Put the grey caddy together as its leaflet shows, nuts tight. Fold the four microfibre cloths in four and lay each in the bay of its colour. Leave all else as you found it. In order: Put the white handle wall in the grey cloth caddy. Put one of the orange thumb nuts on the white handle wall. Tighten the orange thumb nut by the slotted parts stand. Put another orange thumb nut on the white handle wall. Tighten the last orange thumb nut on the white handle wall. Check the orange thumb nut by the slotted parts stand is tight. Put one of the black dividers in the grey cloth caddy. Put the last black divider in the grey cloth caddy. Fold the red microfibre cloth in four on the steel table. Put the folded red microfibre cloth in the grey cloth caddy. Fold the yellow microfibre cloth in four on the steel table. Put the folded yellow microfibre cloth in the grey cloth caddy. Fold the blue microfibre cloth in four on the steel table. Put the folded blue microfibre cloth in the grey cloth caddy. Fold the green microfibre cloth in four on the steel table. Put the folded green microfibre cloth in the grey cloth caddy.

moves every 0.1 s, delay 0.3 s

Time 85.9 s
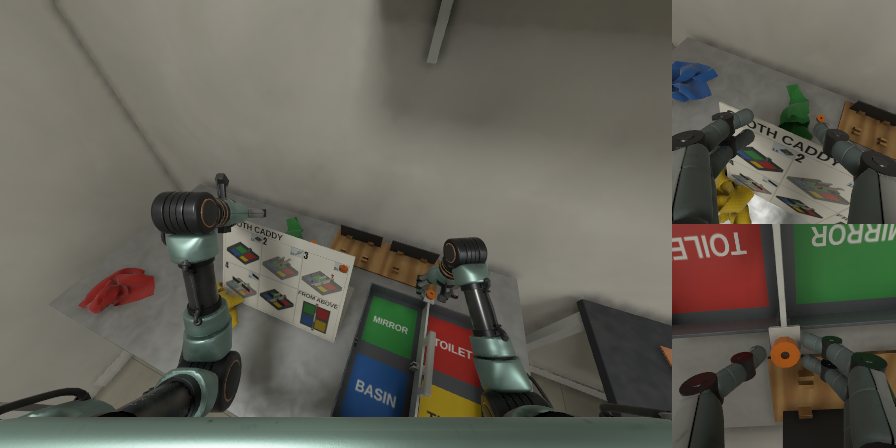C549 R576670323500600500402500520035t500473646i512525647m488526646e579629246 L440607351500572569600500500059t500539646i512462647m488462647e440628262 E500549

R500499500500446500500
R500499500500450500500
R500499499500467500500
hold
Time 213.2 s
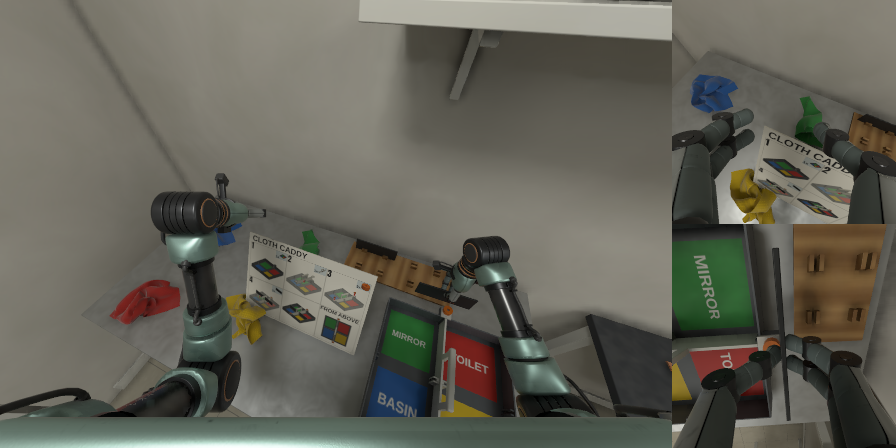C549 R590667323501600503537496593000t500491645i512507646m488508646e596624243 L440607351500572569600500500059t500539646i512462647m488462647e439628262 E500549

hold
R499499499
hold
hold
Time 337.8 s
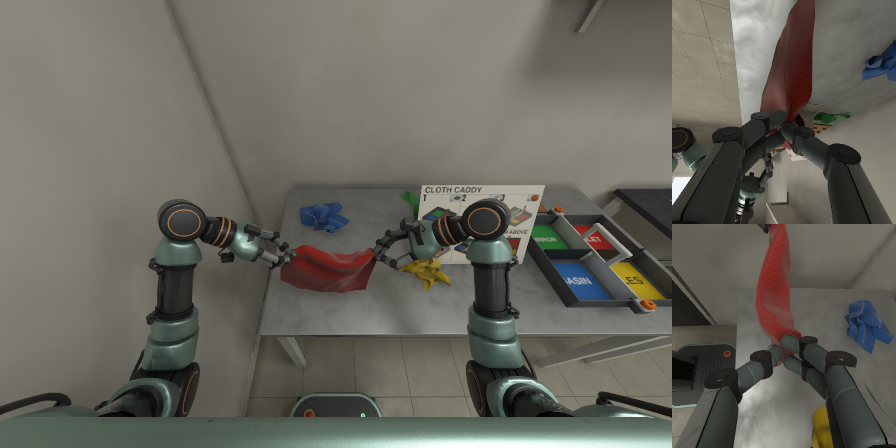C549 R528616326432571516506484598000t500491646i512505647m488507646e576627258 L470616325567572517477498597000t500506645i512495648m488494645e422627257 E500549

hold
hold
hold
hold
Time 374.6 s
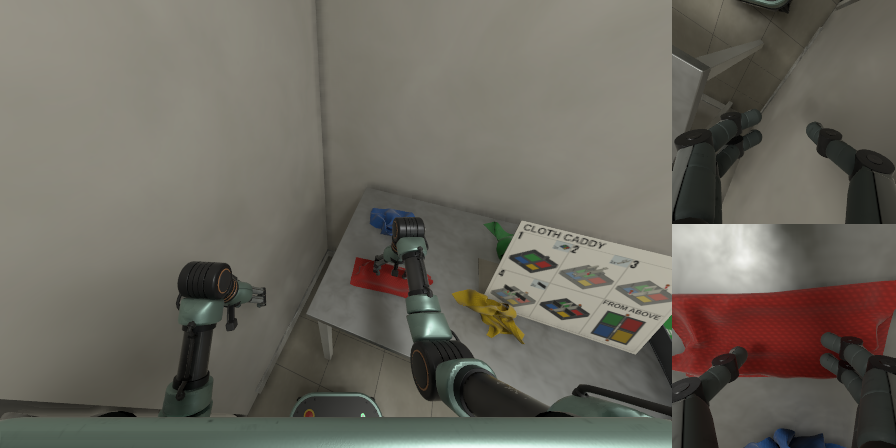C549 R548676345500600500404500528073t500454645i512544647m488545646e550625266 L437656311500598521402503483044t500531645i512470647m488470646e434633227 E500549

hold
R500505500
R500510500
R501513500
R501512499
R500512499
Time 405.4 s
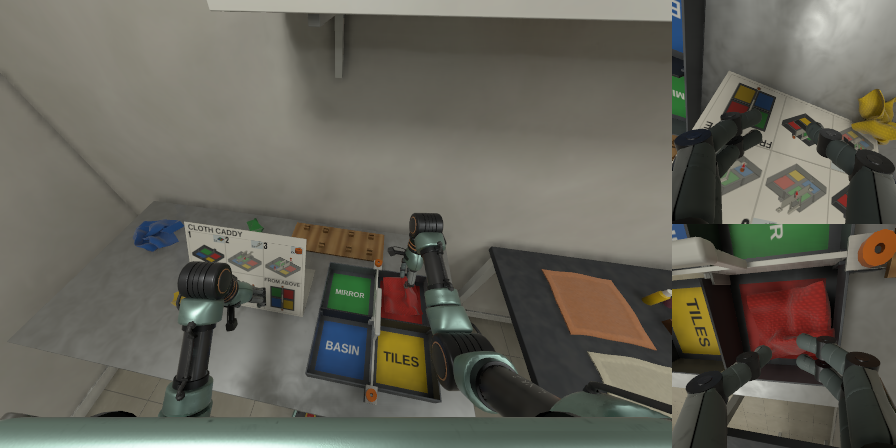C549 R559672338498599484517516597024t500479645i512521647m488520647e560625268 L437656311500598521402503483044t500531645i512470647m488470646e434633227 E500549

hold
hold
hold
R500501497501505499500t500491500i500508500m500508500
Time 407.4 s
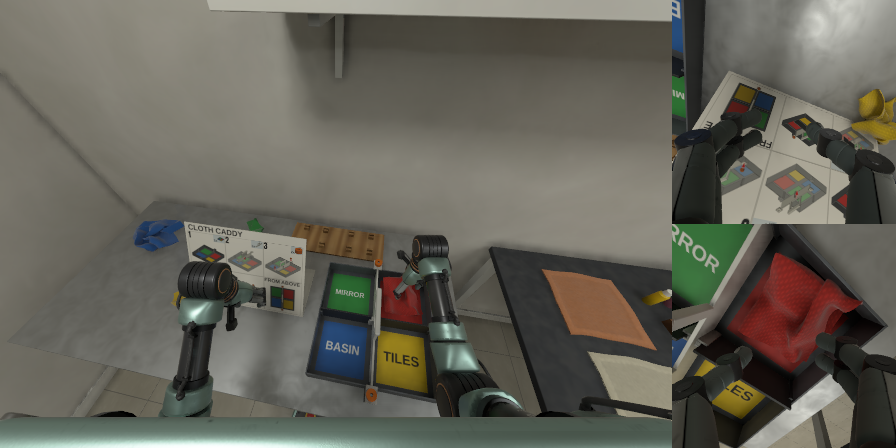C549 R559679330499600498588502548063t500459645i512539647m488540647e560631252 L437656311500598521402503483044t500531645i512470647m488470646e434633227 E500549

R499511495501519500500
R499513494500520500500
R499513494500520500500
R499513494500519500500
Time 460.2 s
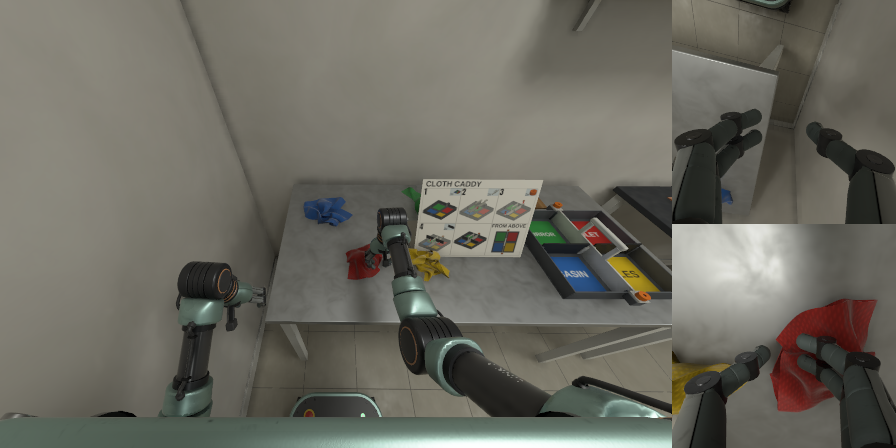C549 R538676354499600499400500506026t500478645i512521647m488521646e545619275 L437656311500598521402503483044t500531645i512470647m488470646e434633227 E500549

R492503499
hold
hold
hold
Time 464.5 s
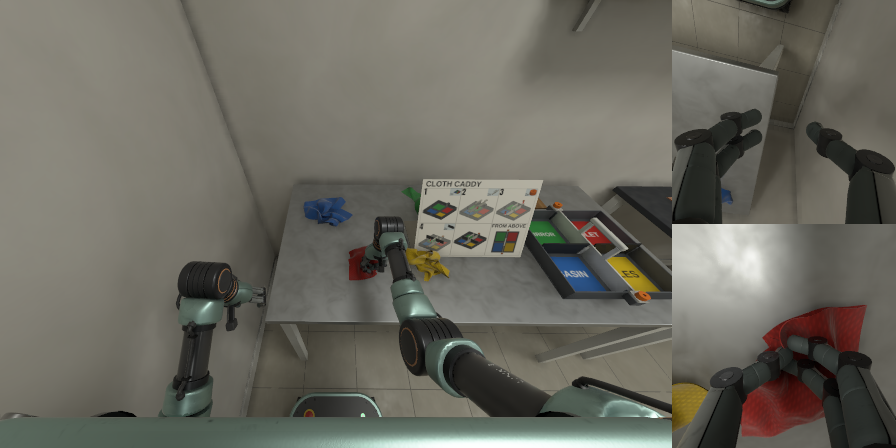C549 R533684354492600500400492500000t500501642i512510644m488502645e545620275 L437656311500598521402503483044t500531645i512470647m488470646e434633227 E500549

Ri500494498
R501500498
R500496498m500487494
R499491499t500513493
R498486500t500513493
R497483500499501501500i500494498m500488494
R495481500499501503500t500512493m500487494
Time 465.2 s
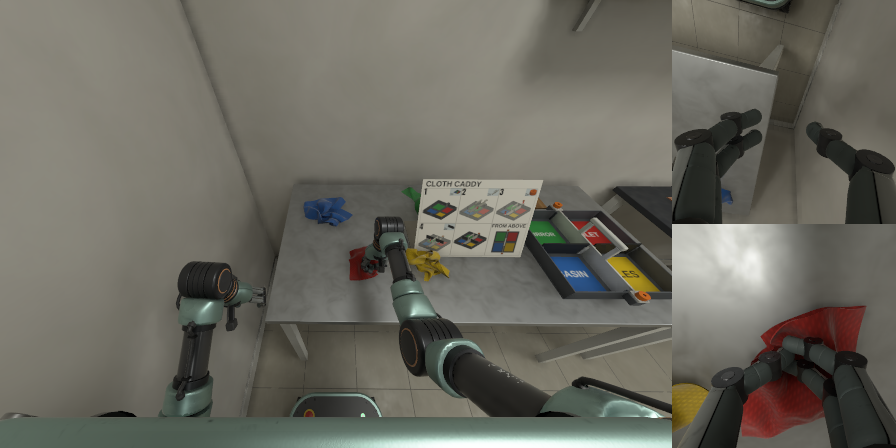C549 R533683354492600500400492500000t500503641i512506643m488501644e545620274 L437656311500598521402503483044t500531645i512470647m488470646e434633227 E500549

R493482501500500504500i500493497
R494485501500500504500
R496489500500500503500t500513492i500493497m500486493
R498493500
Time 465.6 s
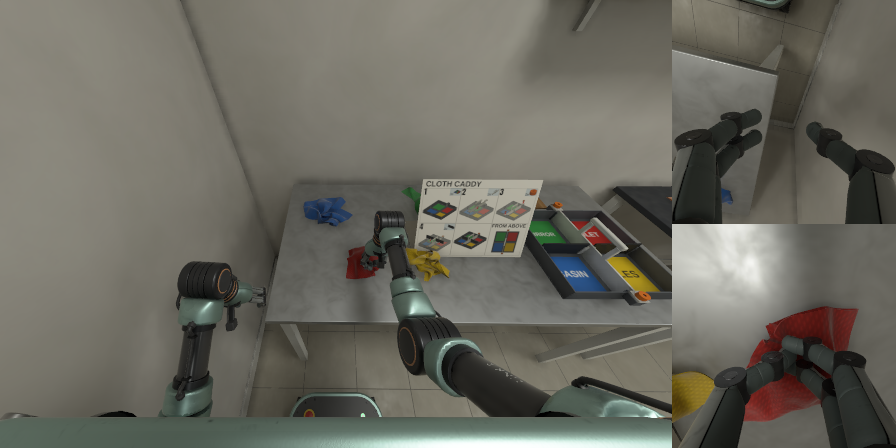C549 R531676354490599499401490501000t500504641i512506643m488501645e544619275 L437656311500598521402503483044t500531645i512470647m488470646e434633227 E500549

R499497499t500511493m500487493
hold
hold
R506492497501504500500t500507495i500495498m500491495
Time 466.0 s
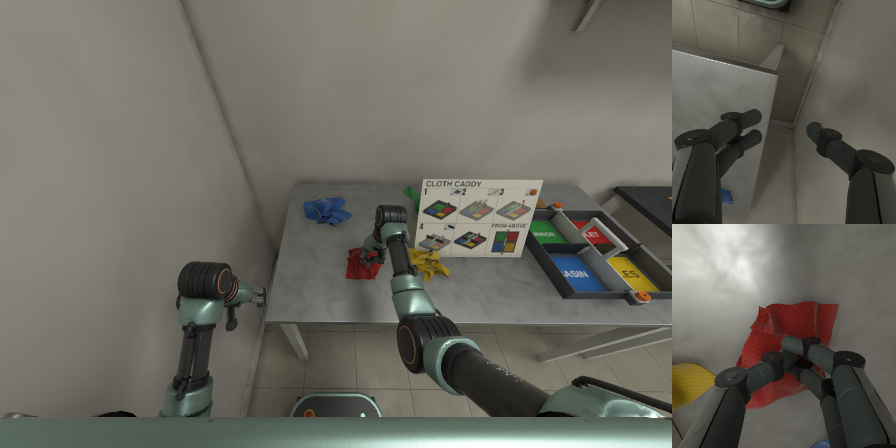C549 R530673355486599500401486501000t500504642i512506643m488501645e544619276 L437656311500598521402503483044t500531645i512470647m488470646e434633227 E500549

R513484495501508499500t500490500i500507501m500506499
R519477493502512499500t500473503i500520503m500521502
R522472492502514498500t500467503i500523503m500527502
R523471491502515498500i500519503
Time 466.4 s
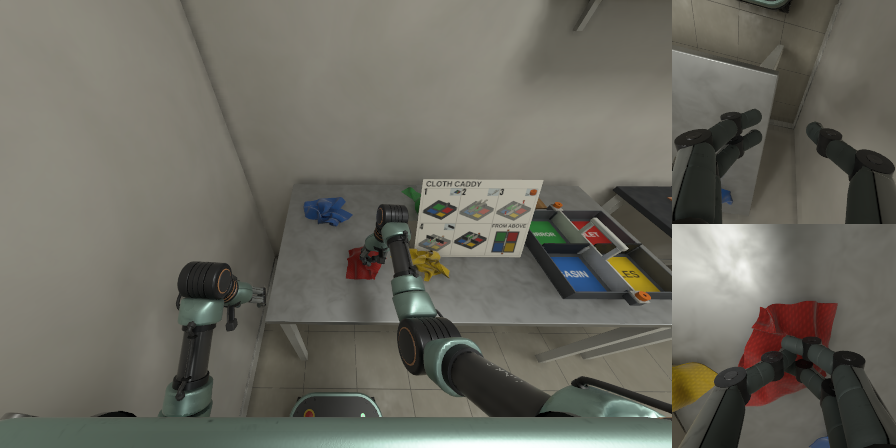C549 R532670354487599501401487506000t500502641i512506643m488501645e545620274 L437656311500598521402503483044t500531645i512470647m488470646e434633226 E500549

R521472493502515499500t500485501i500510501m500515501
R518477494501512499500
R514482495501509499500t500499501m500503500
R508489497501505499500
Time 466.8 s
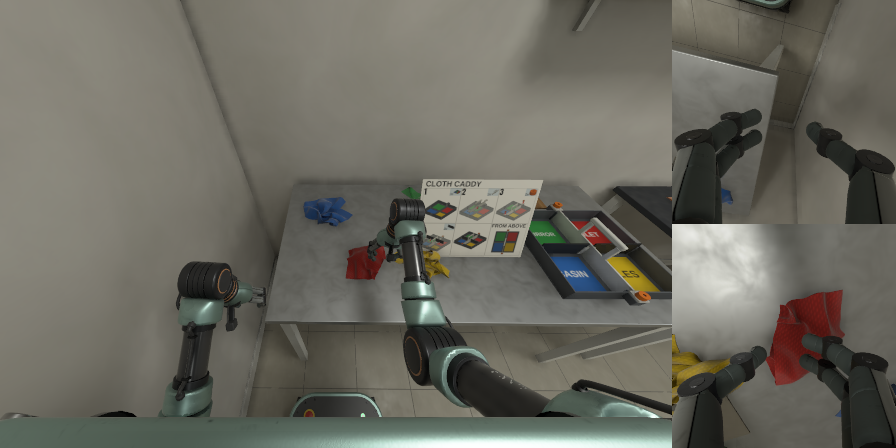C549 R541659351490599507404488526040t500471645i512528647m488527647e548623271 L437656311500598521402503483044t500531645i512470647m488470646e434633227 E500549

R503496498
Rt500501500i500499500
hold
B500500499
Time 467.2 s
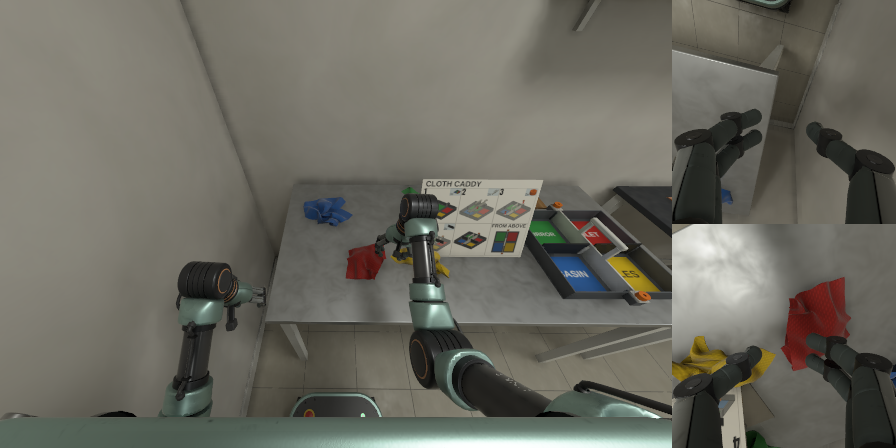C549 R544654350491599509407489534043t500469645i512530647m488529647e550623270 L437656311500598521402503483044t500531645i512470647m488470646e434633227 E500549

Rm500499500 B500500493
B500500482
B500500468
B500500455
B500500443
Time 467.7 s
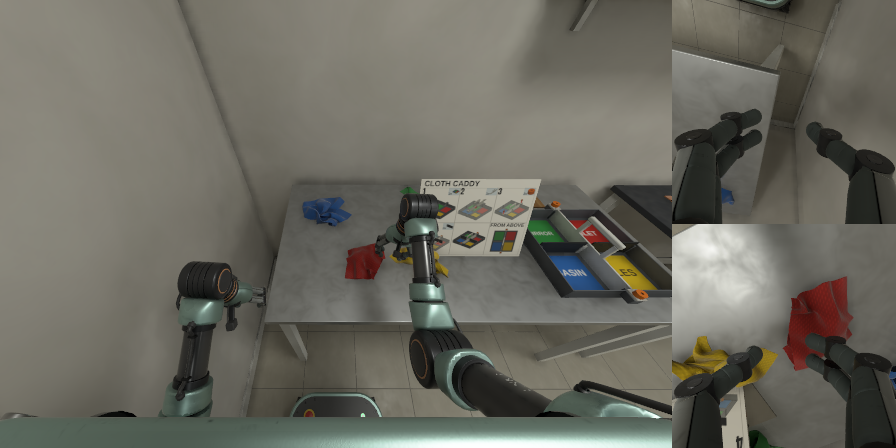C549 R545654350491599509407489534042t500470645i512529647m488529647e550623271 L437656311500598521402504483044t500531645i512470647m488470646e434633226 E500549

B500500434
B500500427
B500500422
B500500420
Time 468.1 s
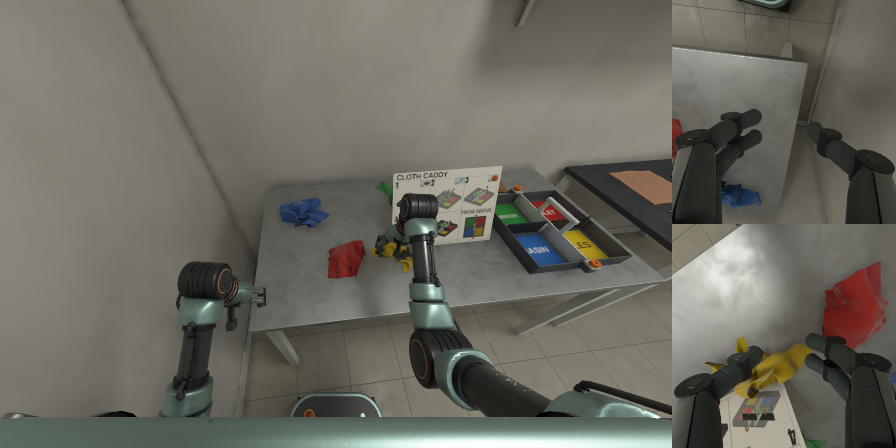C549 R544654350491599509406489534042t500470645i512529647m488529647e550623270 L437656311500598521402503483044t500531645i512470647m488470646e434633227 E500549

B500500421
B500500424
B500500428
B500500437
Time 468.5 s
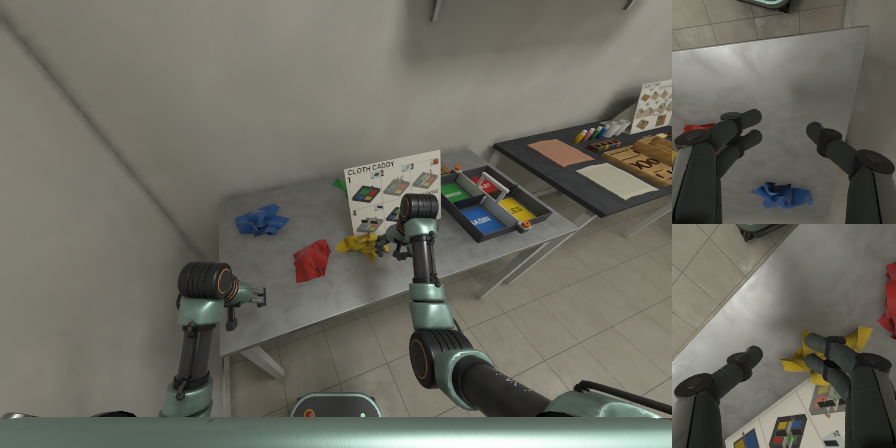C549 R544654350491599509407489534042t500470645i512529647m488529647e550623270 L437656311500598521402503483044t500531645i512470647m488470646e434633227 E500549

B500500448
B500500460
B500500472
B500500487
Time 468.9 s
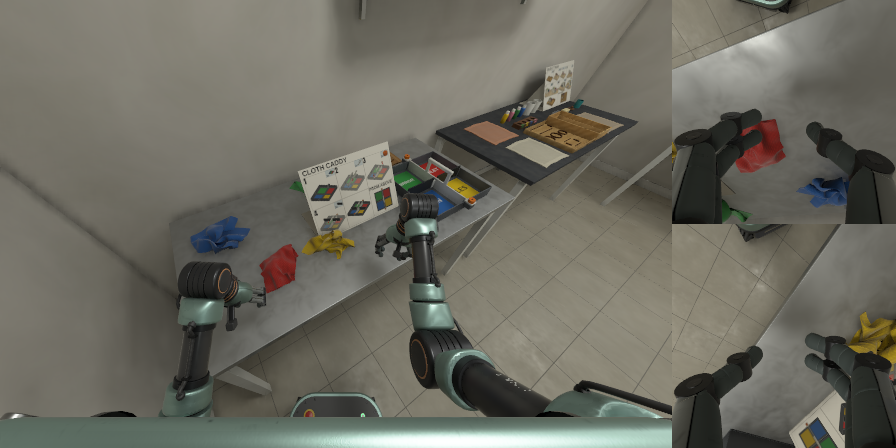C549 R544654350491599509407489534042t500470645i512529647m488529647e550623270 L437656311500598521402503483044t500531645i512470647m488470646e434633227 E500549

hold
hold
L501501505499496500500t500498500i500502500m500502500 B500500500
L503503512497491499500t500495499i500504499m500504499
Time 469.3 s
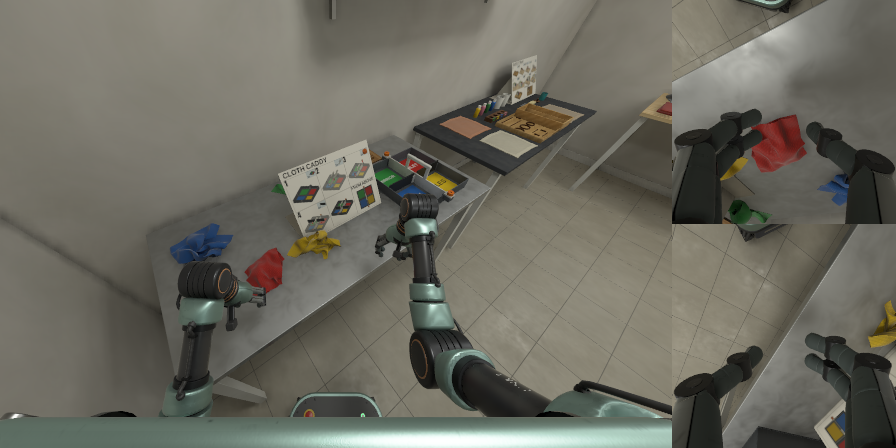C549 R544654350491599509407489534042t500470645i512529647m488529647e550623270 L437656311500598521402503483044t500531645i512470647m488470646e434633227 E500549

L506504519495487498500t500498500i500502500m500502500
L506505522494485498500t500493498i500506499m500505499
L506505523494485498500t500501501i500499501m500499501
L506506523494484499500
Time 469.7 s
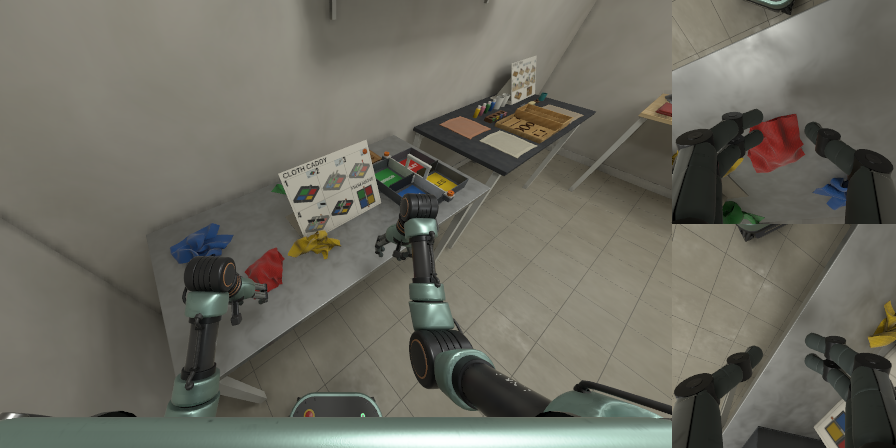C549 R544654350491599509406489534042t500470645i512529647m488529647e550623270 L438658315499599517404504472038t500528645i512473646m488473646e438633233 E500549

L506505522494484499500
L506505522495485498500i500499500m500499500
L506505523495485498500t500501500
L506508523495484498500
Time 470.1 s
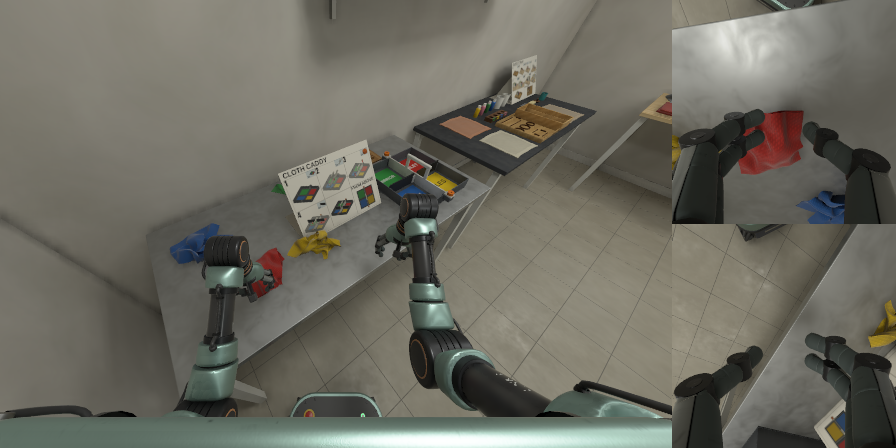C549 R544654350491599509406489534042t500470645i512529647m488529647e550623270 L441660325498600507413502451039t500528646i512472647m488472647e443632246 E500549

L508517524496487499500
L509527525499490499500
L509527521500493500500
L507521516501495500500
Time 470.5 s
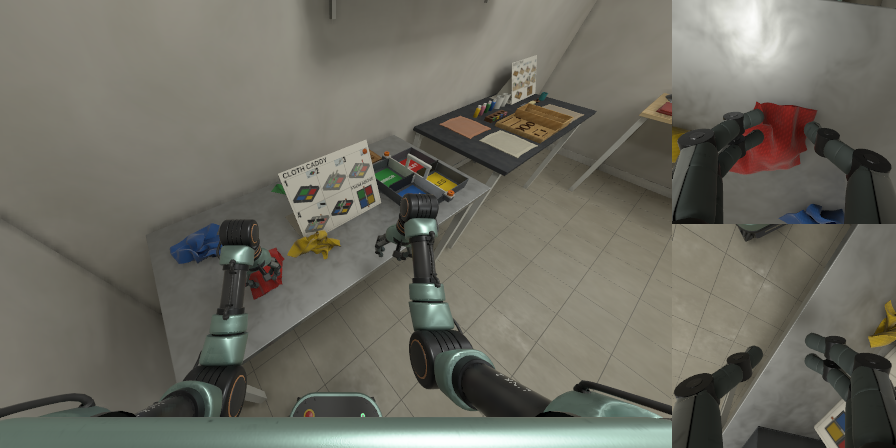C549 R544654350491599509406489534042t500470645i512529647m488529647e550623270 L443663333500600501424500435040t500529646i512472647m488472647e443630256 E500549

L504512509501497500500
hold
hold
hold
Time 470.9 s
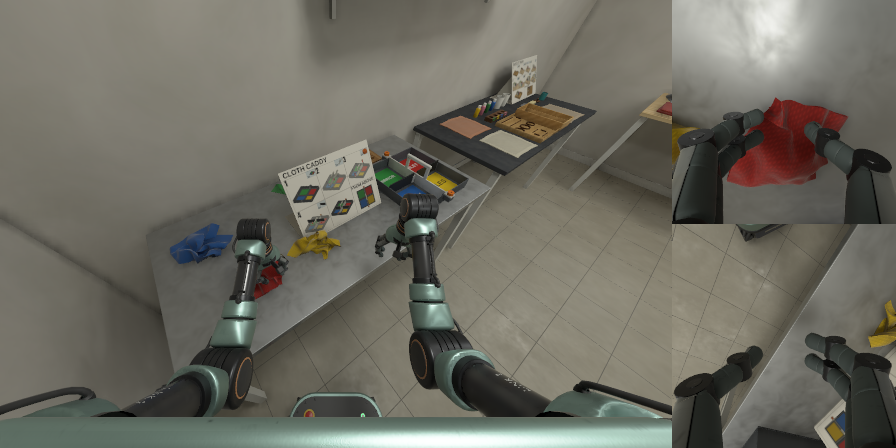C549 R544654350491599509406489534042t500470645i512529647m488529647e550623270 L446674342500600499430500428040t500529646i512472647m488472647e445627263 E500549

L499502500500501500500t500495500i500504500m500504500
L498505500500502500500t500494500i500505500m500505500
L498507501501502500500i500505500m500505500
L498507500501502500500t500497499i500502499m500502499
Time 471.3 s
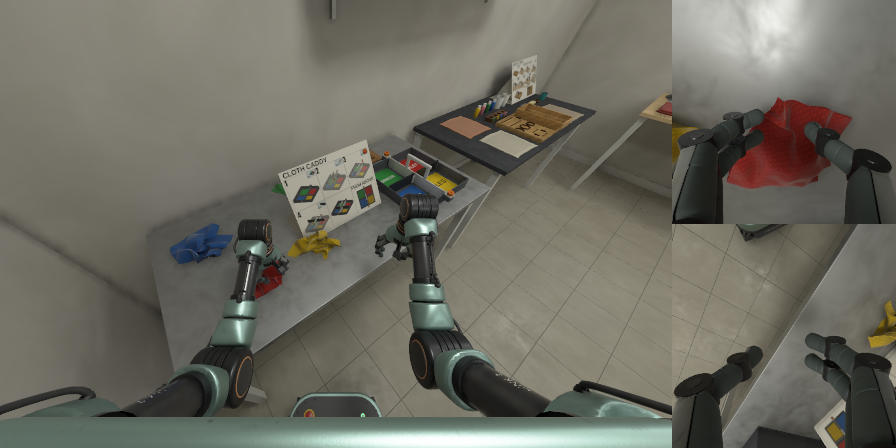C549 R544654350491599509406489534042t500470645i512529647m488529647e550623270 L446675342500600500430500428039t500529646i512473647m488472647e445627263 E500549

L498504500500502500500t500491497i500507498m500507498
Lt500496499i500502499m500502499
Lt500492498i500506499m500506499
Lt500504501i500498501m500499501
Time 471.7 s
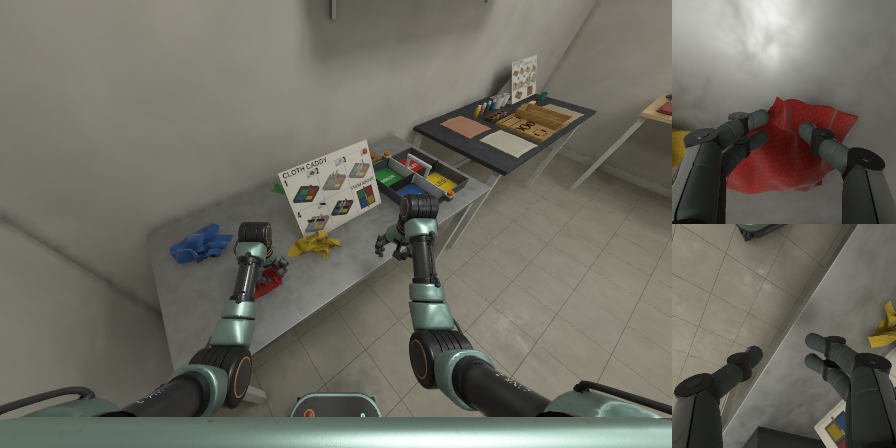C549 R544654350491599509406489534042t500470645i512529647m488529647e550623270 L445677343500600500428500430027t500522645i512478646m488478646e445627263 E500549

L500500499i500498501m500498501
L500505499
L500510499
L500513499t500501501
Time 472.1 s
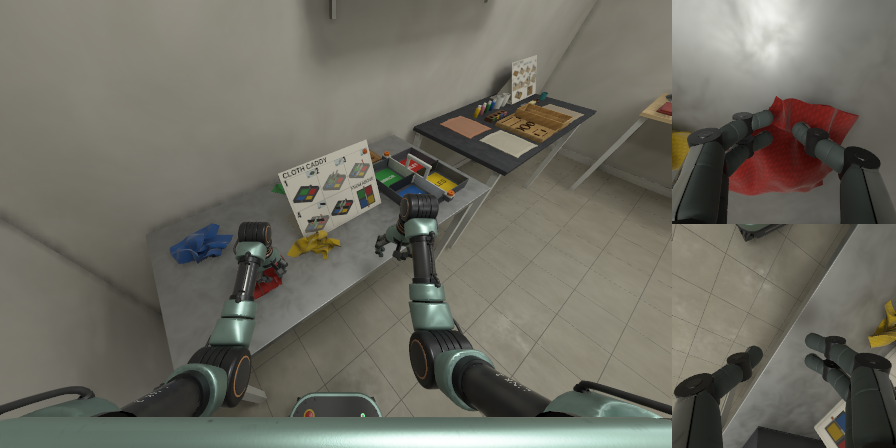C549 R544654350491599509406489534042t500470645i512529647m488529647e550623270 L445678343500600500428500431023t500520644i512480646m488480646e444627263 E500549

L500512499
L500508499
hold
hold
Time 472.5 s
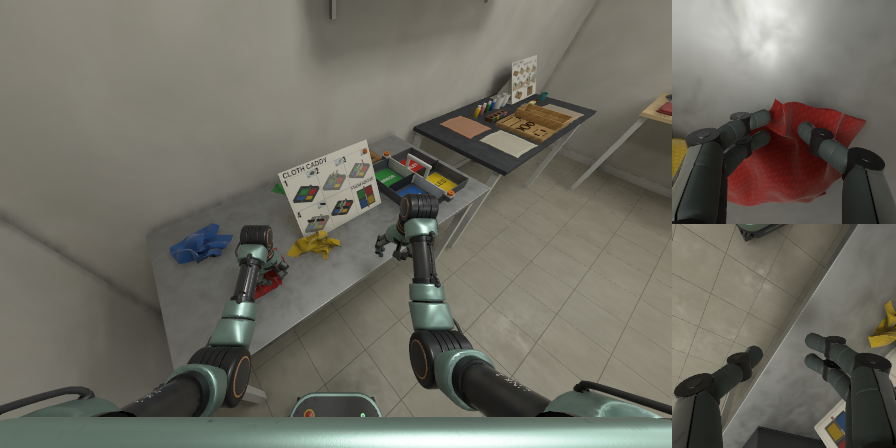C549 R544654350491599509406489534042t500470645i512529647m488529647e550623270 L445683343500600500428500431027t500523645i512479646m488479646e444627263 E500549

Lt500499500
Lt500495500i500504500m500504500
hold
Lt500495500i500504500
Lt500495500i500504500m500504500
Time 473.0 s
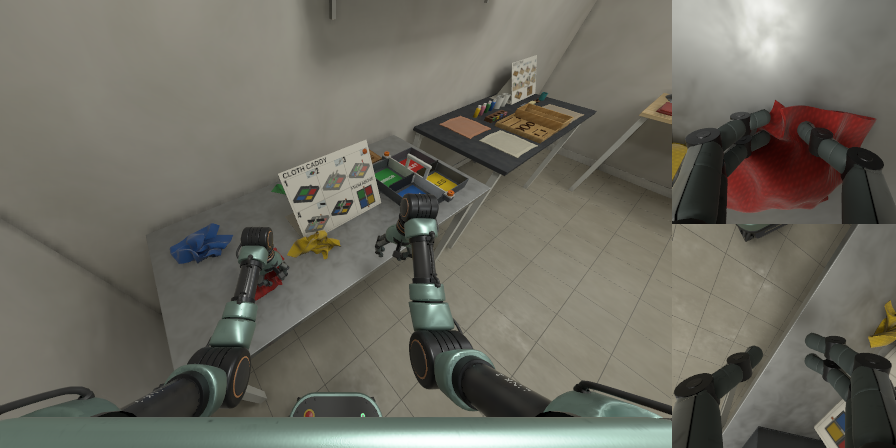C549 R544654350491599509406489534042t500470645i512529647m488529647e550623270 L445683343500600500428500431026t500522645i512479646m488479646e444627263 E500549

Lt500495500i500504500m500504500
Lt500495500i500504500m500504500
Lt500495500i500504500m500505500
Lt500495500i500504500m500505500
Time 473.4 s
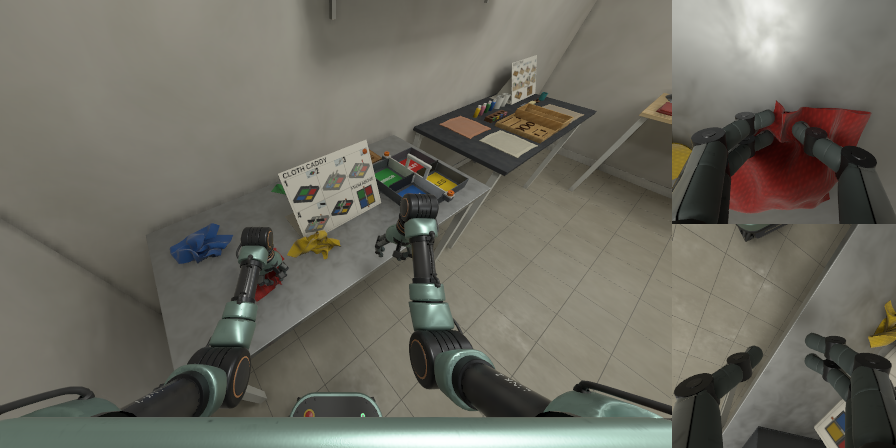C549 R544654350491599509406489534042t500470645i512529647m488529647e550623270 L445683343500600500428500431015t500515645i512484646m488483646e444627263 E500549

Lt500495500i500504500m500505500
Lt500495500i500504500m500505500
Lt500495500i500505500m500505500
Lt500495500i500505500m500506500
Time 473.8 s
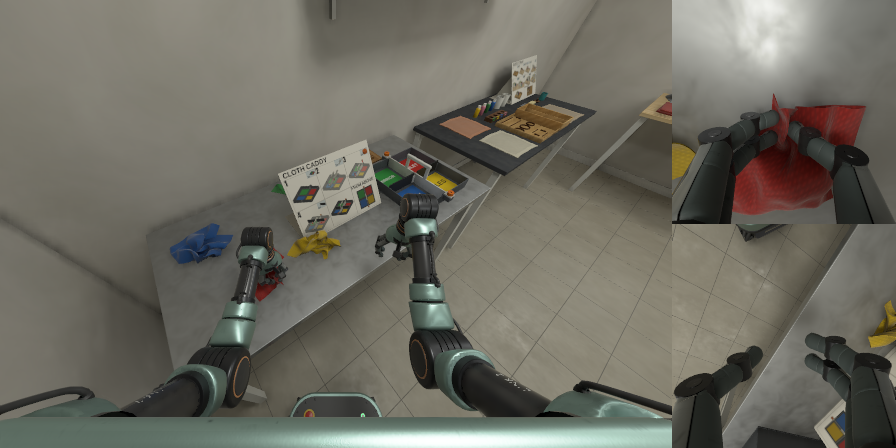C549 R544654350491599509406489534042t500470645i512529647m488529647e550623270 L445683343500600500428500431005t500510645i512488646m488488647e444627263 E500549

Lt500494500i500506500m500506500
Lt500499499i500507499m500506499
Li500508499m500507499
L500502498t500496498i500504498m500506499
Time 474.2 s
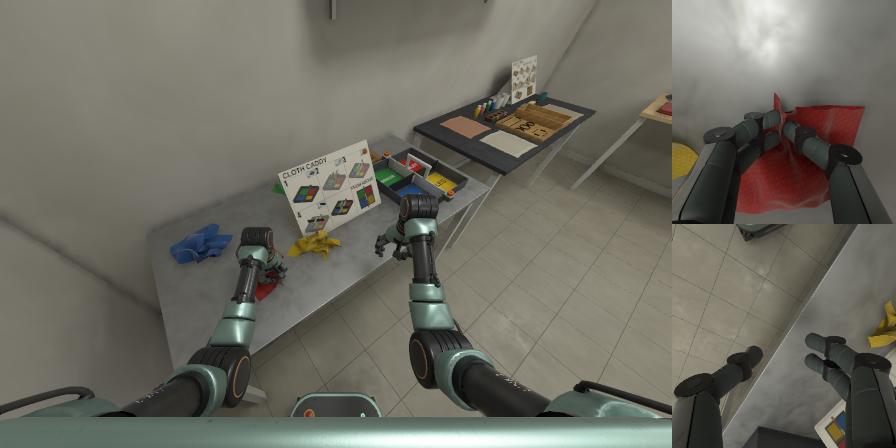C549 R544654350491599509407489534042t500470645i512529647m488529647e550623270 L445683343500600500428500431000t500508647i512490648m488491648e444627263 E500549

Lt500491497i500505497m500504498
Lt500487495i500507496m500506496
Lt500487495i500509496m500507496
hold
hold
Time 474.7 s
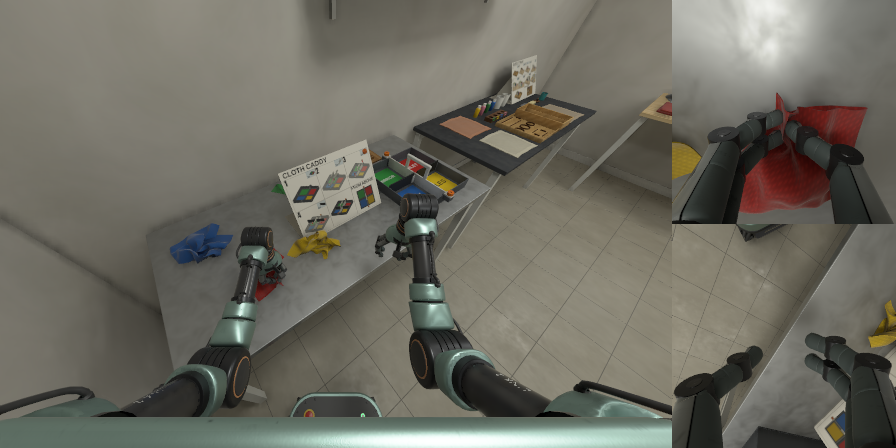C549 R544654350491599509407489534042t500470645i512529647m488529647e550623270 L445683343500600500428500431000t500508647i512491648m488493648e444627263 E500549

Lt500487494i500511496m500509496
Lt500480490i500516493m500514493
Lt500476487i500519491m500518491
Li500519491
Lt500477487
Li500519491
L500500498
L498494498
L496487497
L493480495
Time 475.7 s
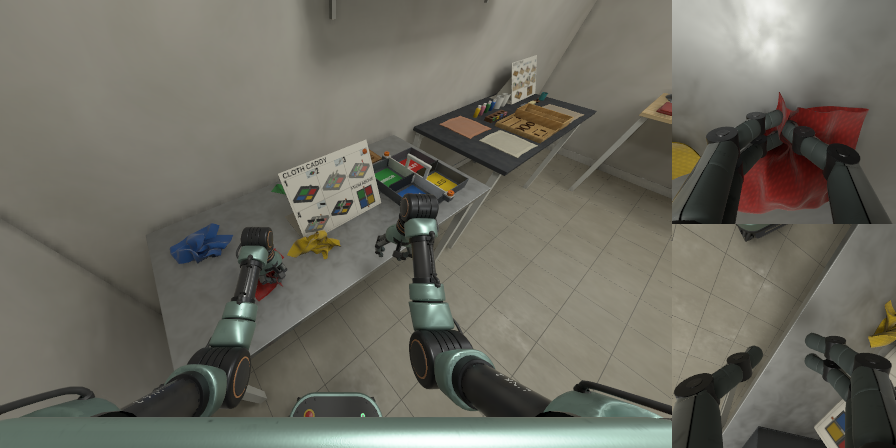C549 R544654350491599509407489534042t500470645i512529647m488529647e550623270 L445683343500600500428500431000t500506646i512492647m488493647e444627263 E500549

L491477493
L487477491
L485478490
L483479489
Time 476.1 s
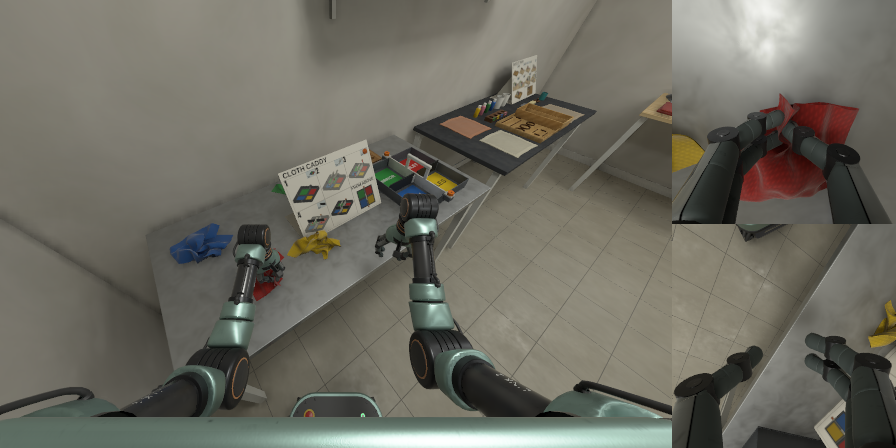C549 R544654350491599509406489534042t500470645i512529647m488529647e550623270 L443677341500600500428500431000t500506646i512493647m488493647e442627262 E500549

L484480489
L482485488
L479489486
L478494485
